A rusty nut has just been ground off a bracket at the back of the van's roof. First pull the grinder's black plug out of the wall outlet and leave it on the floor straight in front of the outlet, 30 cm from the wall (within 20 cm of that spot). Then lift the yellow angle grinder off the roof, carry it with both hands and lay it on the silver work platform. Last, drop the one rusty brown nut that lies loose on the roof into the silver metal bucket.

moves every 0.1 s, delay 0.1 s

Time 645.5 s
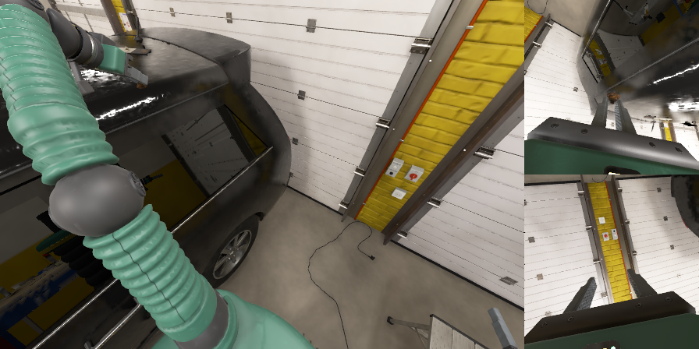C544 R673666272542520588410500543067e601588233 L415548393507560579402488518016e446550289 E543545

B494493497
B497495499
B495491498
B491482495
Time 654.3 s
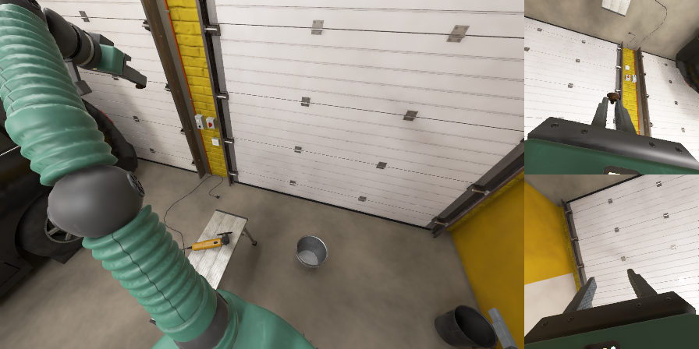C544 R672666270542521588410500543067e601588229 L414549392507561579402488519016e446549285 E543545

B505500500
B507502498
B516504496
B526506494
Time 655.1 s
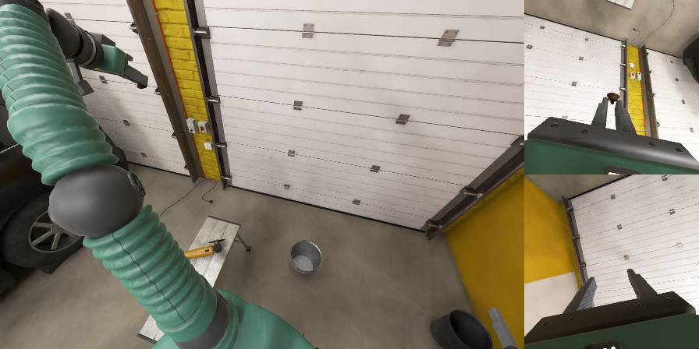C544 R674665272542521588410501543067e603588231 L415548393508561579402488519016e448549287 E543545

B560513486
B563514486
B566515485
B567515485
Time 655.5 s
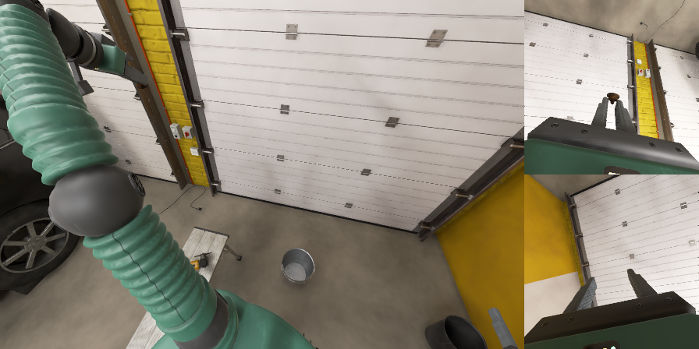C544 R674665271542521588410501543067e603588230 L415549393508561579402488519016e448549286 E543545

B566514485
B564514485
B560514486
B556513487
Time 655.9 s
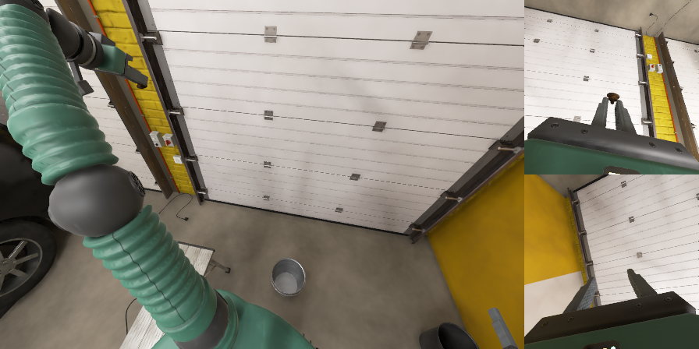C544 R673665270542521588410501543067e604588231 L415549393508561579402488519016e449549287 E543545

B550511489
B544509490
B536508492
B527507494
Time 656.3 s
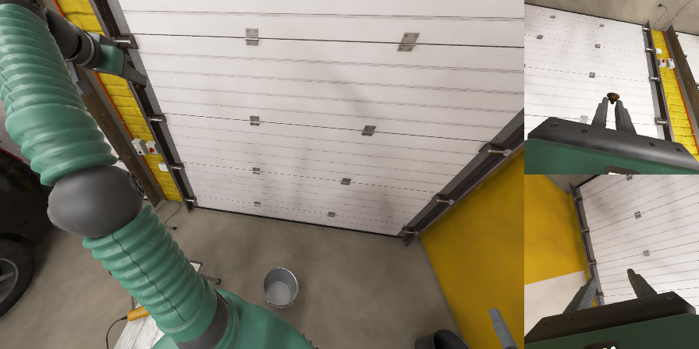C544 R673665270542521588410501543067e603588229 L414549392508561579402488519016e448549285 E543545

B518505495
B509502497
hold
hold
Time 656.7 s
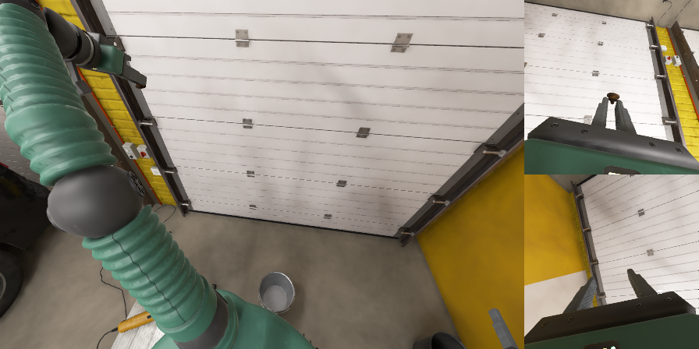C544 R673666270542521588410501543067e602588227 L414549392508561579402488519016e446549283 E543545

hold
hold
hold
R501500502
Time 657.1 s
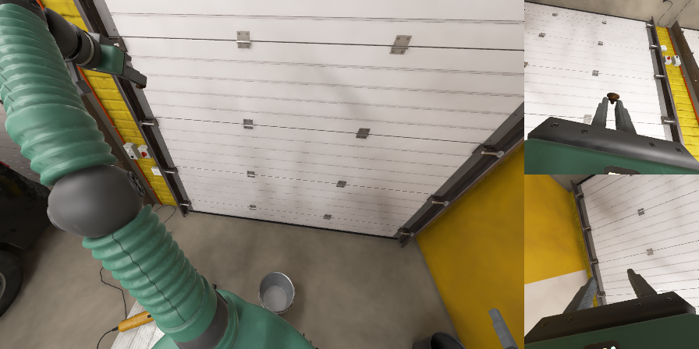C544 R673665271542521588410501543067e603588230 L415548393508561579402488519016e448549286 E543545

hold
hold
hold
hold
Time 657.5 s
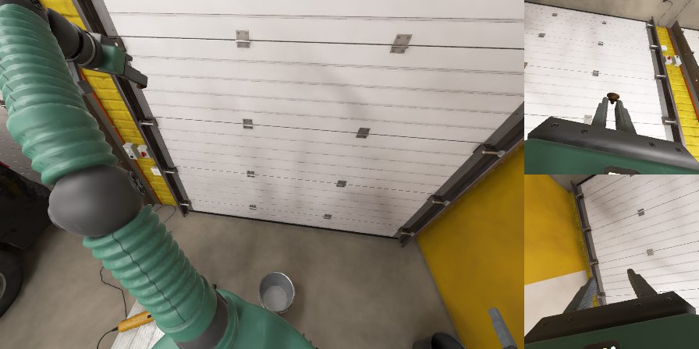C544 R673665271542521588410501543067e602588229 L415549393508561579402488519016e447549285 E543545

hold
R500502499 L501501499e500503500
R500506500e500507500 L501505499e500507500
R500510499e500512500 L500510499e500512501
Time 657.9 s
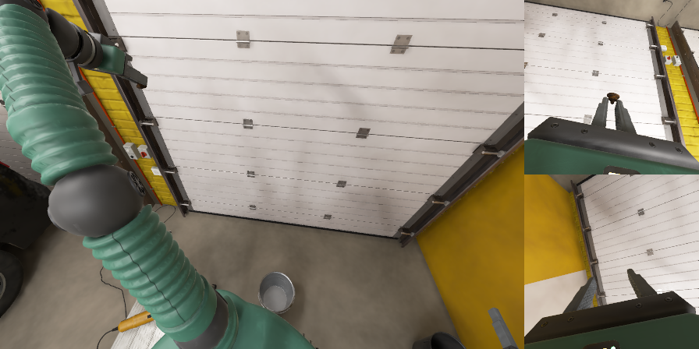C544 R673665271542521588410501543067e603588230 L415549393508561579402488519016e447549285 E543545

R500514498e500516500 L499514498e500516501
R499518498e500520500 L499518498e500520500
R499522499e501523500 L499522497e502521499
R500525499e502526500 L500525498e503520497
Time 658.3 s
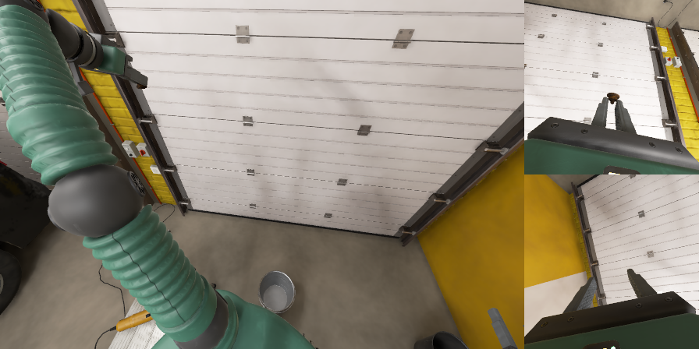C544 R673666271542521588410501543067e603589230 L415549393508561579402488519016e448550285 E543545

R500525498e502525501 L500524498e502520497
R500521498e501523500 L500521498e501520499
R500519498e500521500 L500520498e501521500
R500519499e500521500 L500520498e500521500
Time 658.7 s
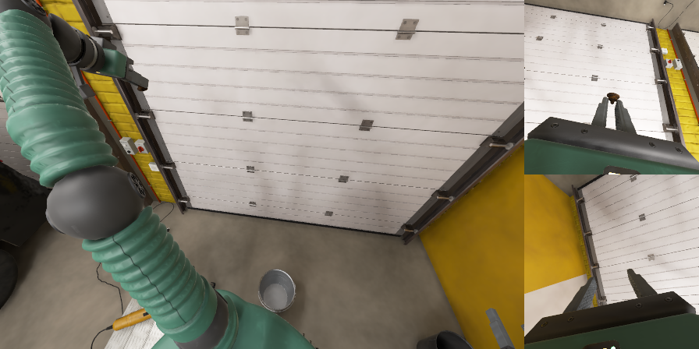C544 R673667271542521588410501543067e603590230 L415550393508561579402488519016e448550284 E543545

R499519499e500521500 L499519498e499522501
R499520499e500521500 L499519498e500522501
R500519498e500521500 L500519498e500522502
R500520498e500522501 L500520498e500522501
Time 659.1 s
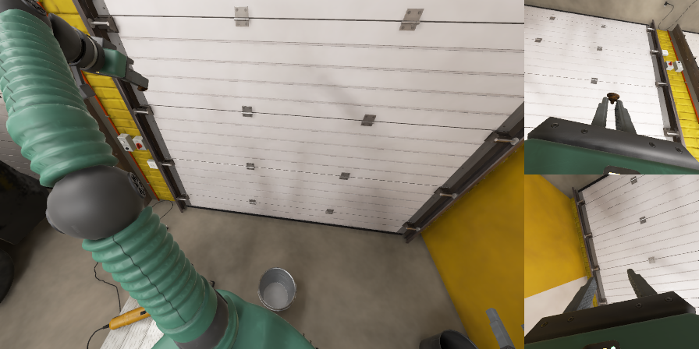C544 R673667271542521588410501543067e603590230 L415550393508561579402488519016e448550284 E543545

R500521499e500523501 L499521498e500522500
R499521499e500522500 L499520498e500522500
R499520499e500522500 L499520498e500522500
R500519499e500521500 L499520498e500522501
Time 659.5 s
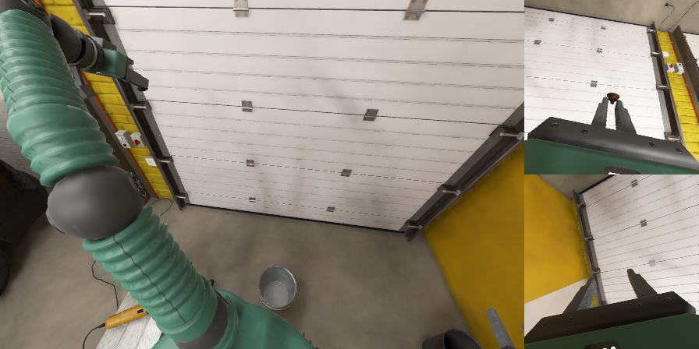C544 R673667271542521588410501543067e603590230 L415550393508561579402488519016e448550284 E543545

R500520499e500522500 L499521498e500522500
R500521499e500523500 L500521499e500522500
R499522498e500523500 L500521499e500522500
R499521499e500522500 L500520498e500522501
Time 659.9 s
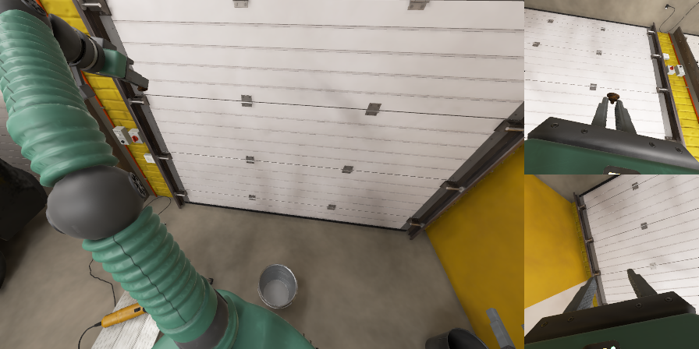C544 R673667271542521588410501543067e603589230 L415551393508561579402488519016e448549284 E543545

R500520499e500522500 L499519498e500522501
R500518499e500521500 L499518498e499522501
R500519498e500521500 L499519498e500521500
R499519498e500521501 L500520498e500521500
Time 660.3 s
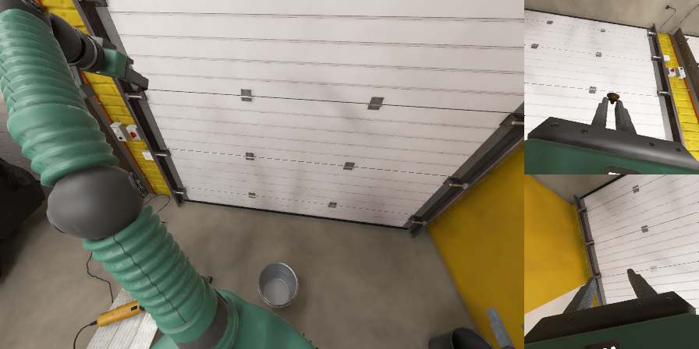C544 R673667271542521588410501543067e603590230 L415550393508561579402488519016e448550284 E543545

R500520499e500522501 L500520499e500522500
R500520499e500522500 L500519498e500522501
R499519499e500521500 L500519498e500522502
R499516499e498519500 L500517498e498523503
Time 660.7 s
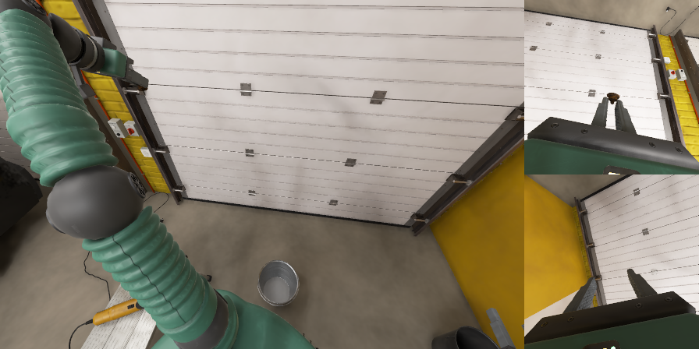C544 R673667271542521588410501543067e603589230 L415550393508561579402488519016e448549284 E543545

R500513499e498516500 L499513499e496522504
R500508499e499511500 L499508499e497514503
R499503499 L499503498e500506501
Le501500500
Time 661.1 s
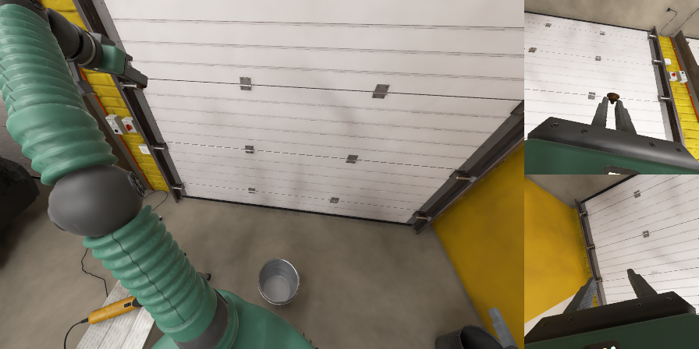C544 R673665271542521588410501543067e602588230 L415549393508561579402488519016e447549285 E543545

hold
hold
hold
hold
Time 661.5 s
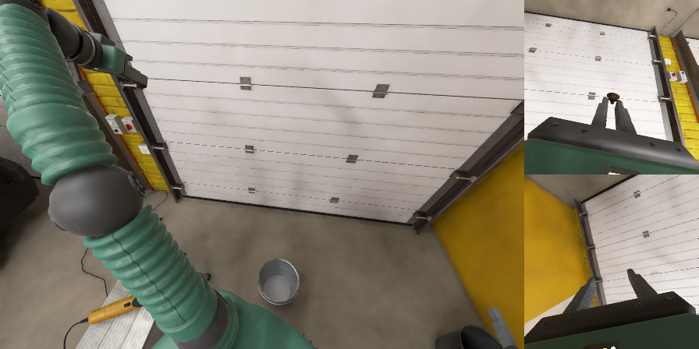C544 R673665271542521588410501543067e602588230 L415549393508561579402488519016e447549285 E543545

hold
R500502499 L499501499e500503500
R500506499e500508500 L499506499e500507500
R500511499e500513500 L500511498e500513500
R500515499e500517500 L500515498e500517500
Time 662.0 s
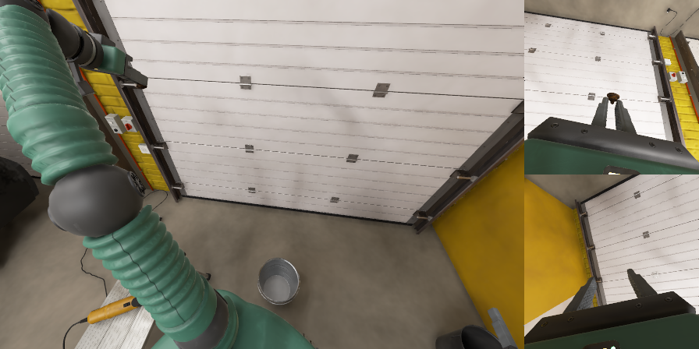C544 R673665271542521588410501543067e603588230 L415549393508561579402488519016e447549285 E543545

R500519499e500520500 L500518498e500520500
R499522499e501523500 L499522499e501520499
R499526499e502526500 L499526498e504519496
R500524499e502525500 L500524498e503520498
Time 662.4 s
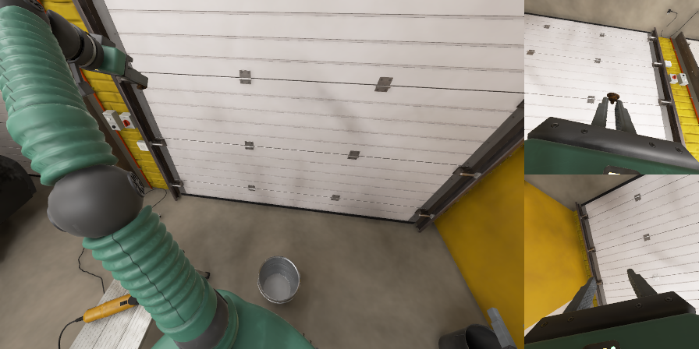C544 R673666271542521588410501543067e603587230 L415550393508561579402488519016e448548285 E543545

R500522499e501523500 L500521498e501521499
R500519498e500521500 L500519499e499522501
R500519498e500521500 L499519499e499522501
R500519499e500521500 L500520499e500521501
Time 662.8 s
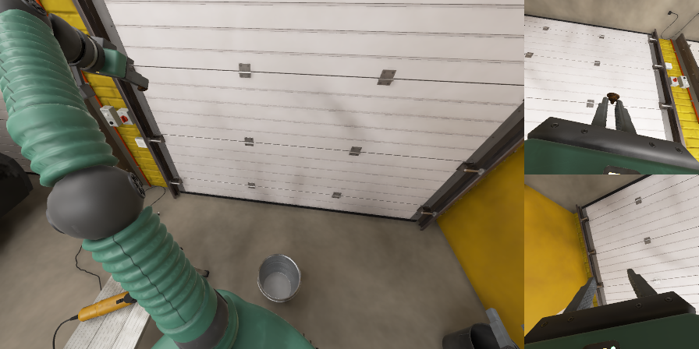C544 R673667271542521588410501543067e603589230 L415550393508561579402488519016e448549284 E543545

R499519499e500521500 L500520498e500521500
R499520499e500522500 L500520498e500521500
R500520499e500522501 L499519498e500522501
R500521499e500522500 L500520499e500522501
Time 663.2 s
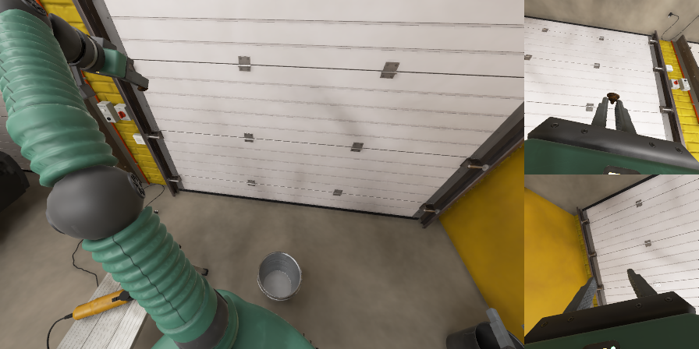C544 R673667271542521588410501543067e603588230 L415550393508561579402488519016e448548284 E543545

R500520499e500522500 L500520499e500522501
R500520499e500522500 L499521498e500522500
R500521499e500523500 L499521498e500522500
R499520499e500522500 L499520498e500522501
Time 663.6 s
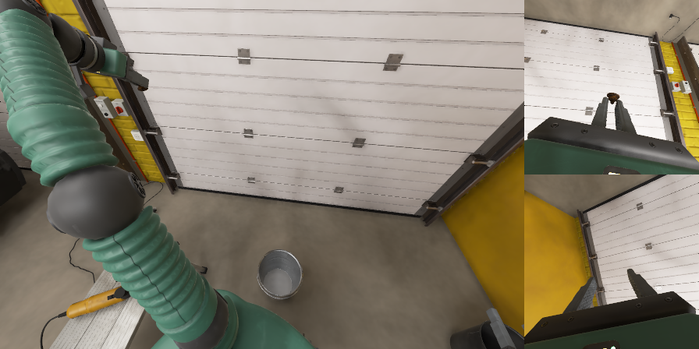C544 R673667271542521588410501543067e603589230 L415550393508561579402488519016e448549284 E543545

R499520499e500522500 L500520499e500522501
R500520499e500522500 L500520499e500522500
R500521499e500523500 L499521499e500522500
R500520499e500522500 L499520498e500522500
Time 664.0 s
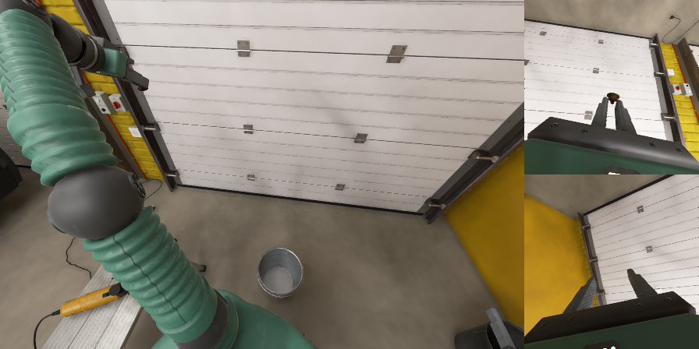C544 R673667271542521588410501543067e603589230 L415550393508561579402488519016e448549284 E543545

R499521499e500522500 L500520498e500522500
R499521499e500522500 L500520498e500522500
R500521499e500523500 L500521499e500522500
R500520499e500522501 L500520499e500522501
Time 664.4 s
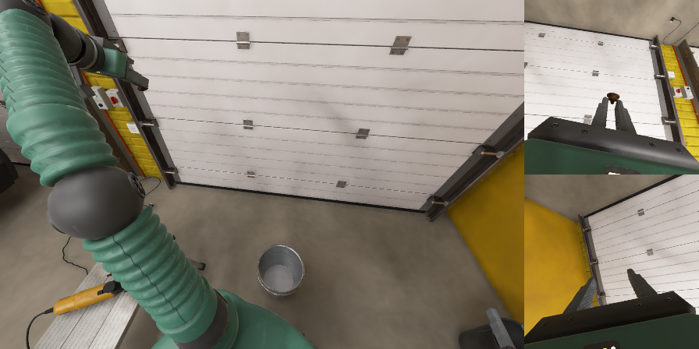C544 R673667271542521588410501543067e603589230 L415550393508561579402488519016e448549284 E543545

R500519500e500521500 L499519499e500522501
R500518500e500520500 L499518499e499522501
R500516499e499519500 L499516498e498522502
R499512499e498515500 L500512498e497521504
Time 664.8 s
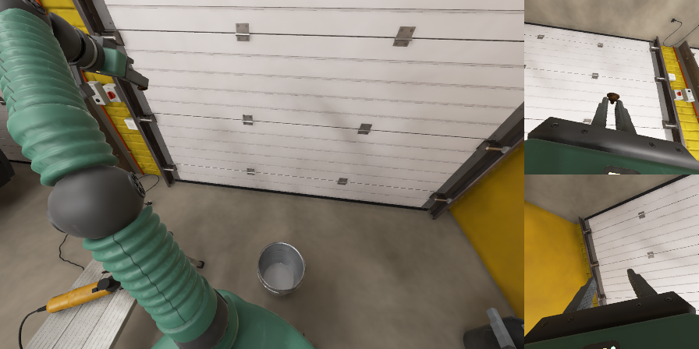C544 R673667271542521588410501543067e603588230 L415550393508561579402488519016e448548285 E543545

R499507499e498510500 L500507499e498514503
hold
hold
hold
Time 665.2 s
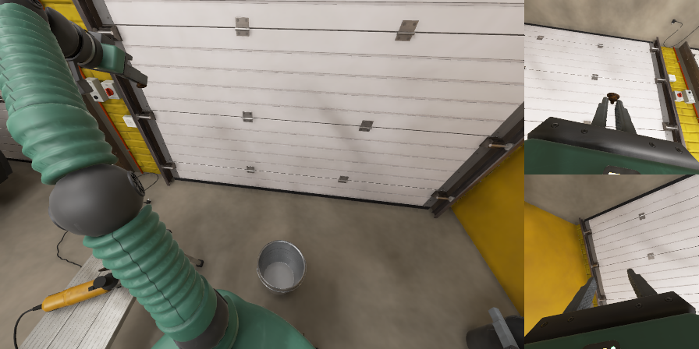C544 R673665271542521588410501543067e602588230 L415548393508561579402488519016e447549286 E543545

hold
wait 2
L499500499
L499502499
L498505501
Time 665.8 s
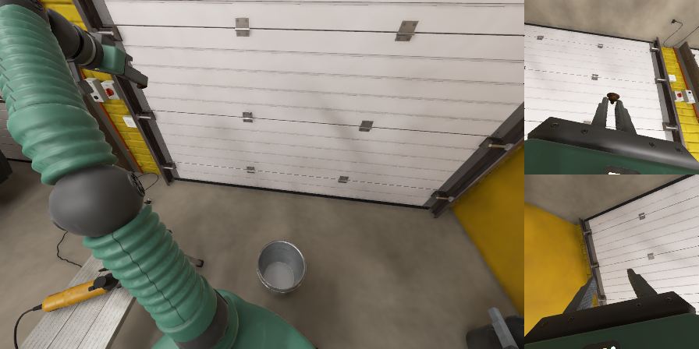C544 R673665271542521588410501543067e602588230 L415549393508561579402488519016e447549285 E543545

L497509502
L496514503499500500500
L495518504
L495523506499501500500
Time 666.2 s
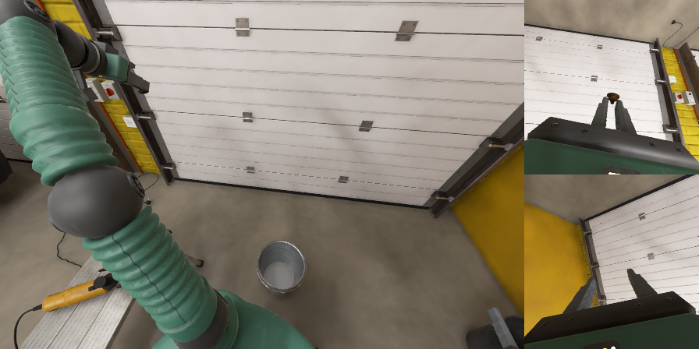C544 R673665271542521588410501543067e602588230 L413555395508562578402488519016e448549285 E543545

L494529507499501500500
L493535508499500500500
L493542509498500500500
L494548508498500500500e502501504
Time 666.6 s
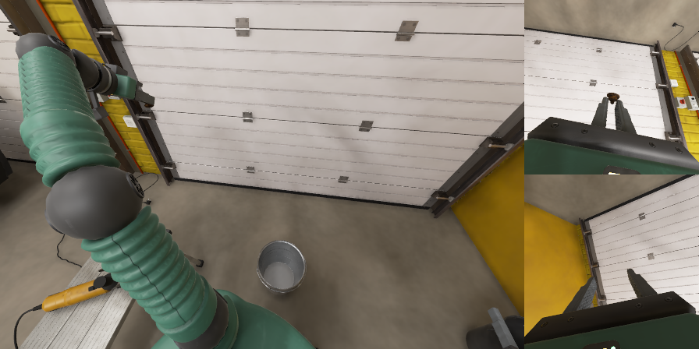C544 R673665271542521588410501543067e603588230 L411568398509563578403489520016e448549284 E543545

L494556508498500500500e502501505
L496563507498500500500
L498572506497499500500
L501580503496499500500
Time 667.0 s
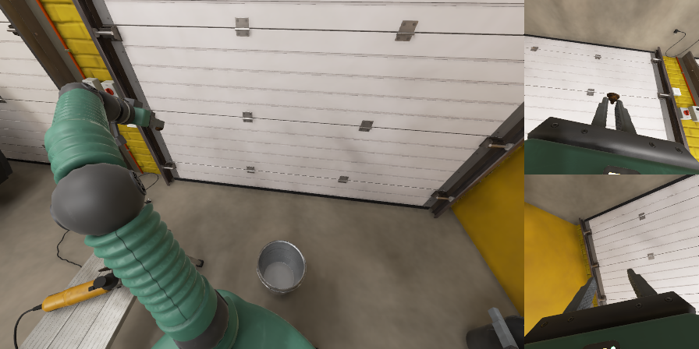C544 R673665271542521588410501543067e602588230 L409593402509565575403490521016e447549286 E543545

L505588500496498500500e495506513
L511597497496498500500e493508516
L516605492496496501500e485512518
L519602488495495501500e475517515
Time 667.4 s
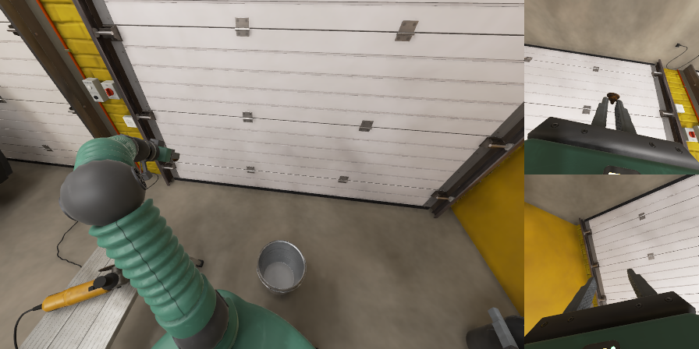C544 R673665271542521588410501543067e602588230 L413637402507569572402491518016e443553293 E543545

R500499499 L519582487495496500500e467520510
L516558489496497500500e462521503
L514542491497498500500e459524497
L513537492498498499500e454531493
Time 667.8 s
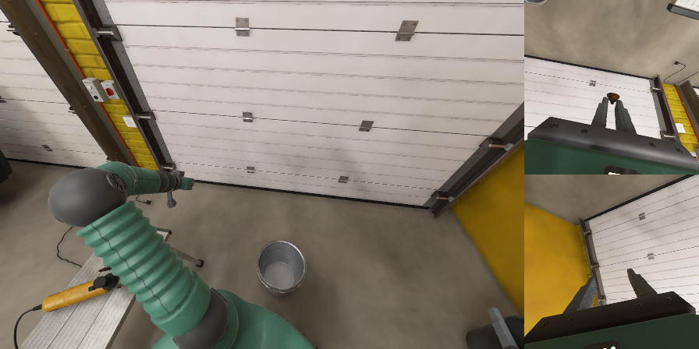C544 R673665271542521588410501543067e603588230 L420664398503574568401491514016e432560295 E543545

L514538493498498499500e454538494
L517543493498497500500e461542503
L525556493497497500500e473545518
L534569494497496499500e489546537
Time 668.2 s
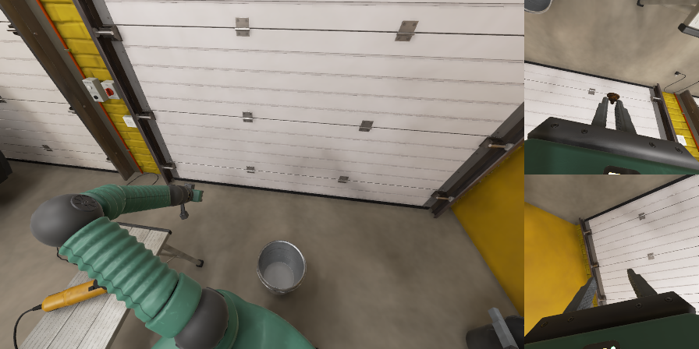C544 R673665271542521588410501543067e603588230 L427682395501576565401492511016e414575294 E543545

L537571495496497499500e508538550
L536563496496498499500e526526555
L535555497495500500500e539520555
L537552498495501500500e545522552
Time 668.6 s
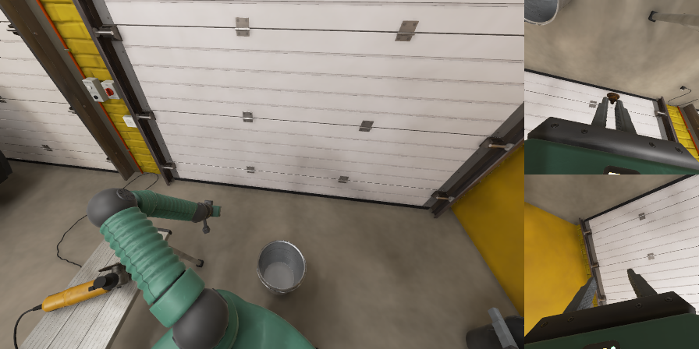C544 R673665271542521588410501543067e603588230 L441711394500579561400494508016e415591312 E543545

L541554499495501500500e549529549
L548559498495503500500e552538545
L554561496495505500500e556544539
L557560492495506500500e560544531
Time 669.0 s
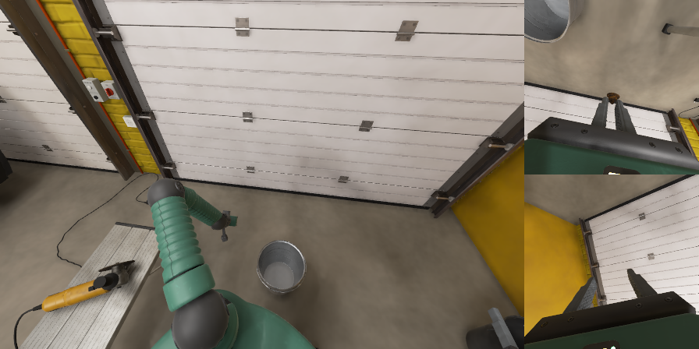C544 R673665271542521588410501543067e603588230 L460736393503583555401495512016e434604332 E543545

L557556488494507500500e563543523
Re500500500 L556551484494508500500e562539514
L554546481495509500500e561538507
L551542478496509500500e557534500
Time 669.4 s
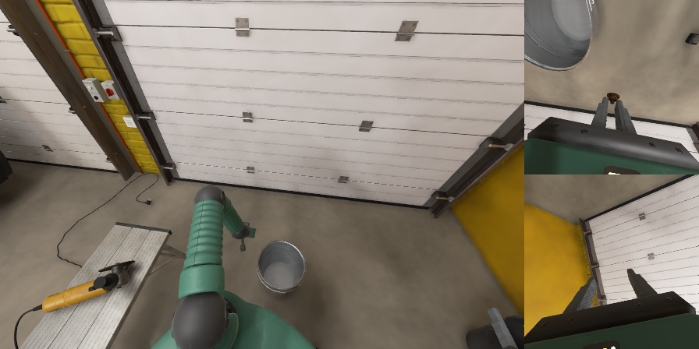C544 R673665271542521588410501543067e602588229 L486762387509588547403497525016e465626342 E543545

L549538476496509500500e553533495
L546534473496509500500e552529490
L543531471496509500500e547527487
L539527471497508501500e543525484
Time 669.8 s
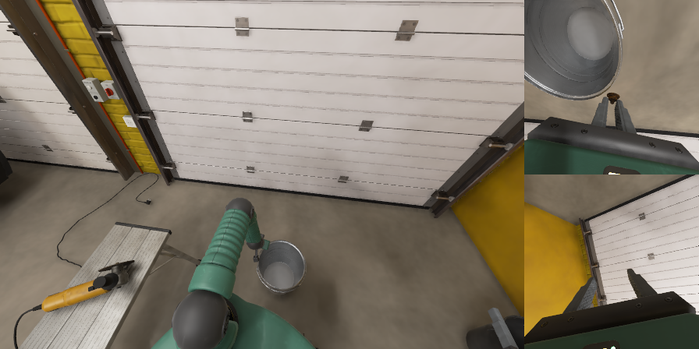C544 R673665271542521588410501543067e602588229 L505777376515591540407499538016e486638339 E543545

L535525471497508501500e537523483
L532521472497507500500e533520482
L527518473497507500500
L523515474498506501500
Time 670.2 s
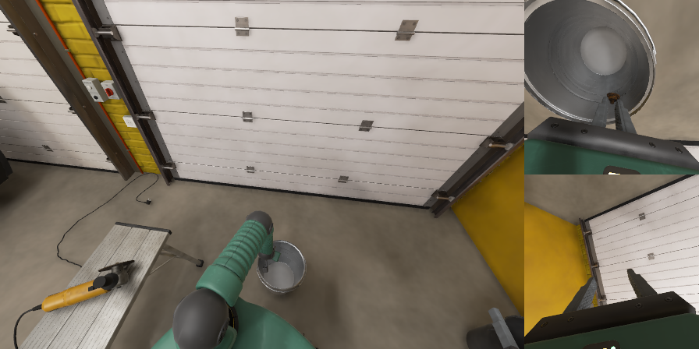C544 R673665271542521588410501543067e602588230 L519787365518592534412499547016e500647331 E543545

L519513476498505501500e519513485
L516510480499504500500e517510486
L512507484499503500500e512508489
L509505488499503500500e508506492
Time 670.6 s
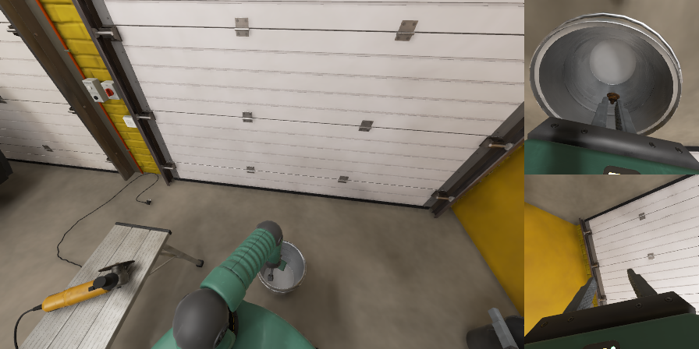C544 R673665271542521588410501543067e602588230 L525793356519593531415500553016e506651326 E543545

L505503492
L502501495
R499498500
L500498500
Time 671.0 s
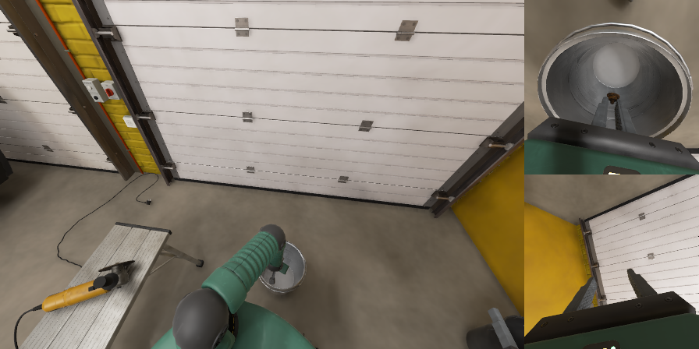C544 R673665271542521588410501543067e602588230 L527794354519593530416500554016e508652324 E543545

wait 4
L499499501
L499499502
hold
hold
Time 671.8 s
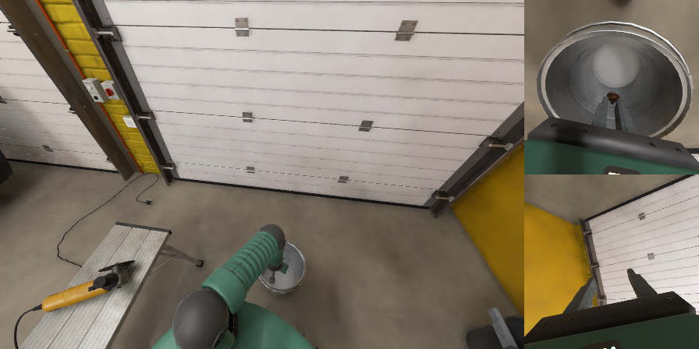C544 R673665271542521588410501543067e602588230 L527794354519593530416500554016e507652325 E543545

L500499500500500500529
hold
hold
hold
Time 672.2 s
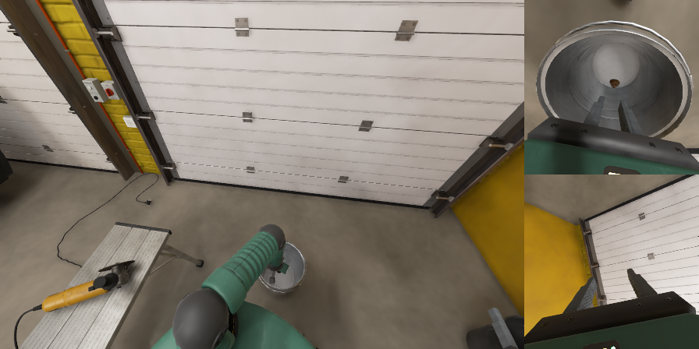C544 R673665271542521588410501543067e602588230 L527794355519593530416500554039e507653325 E543545

L500497500500500500525
L500486500
L500471500
L500459500
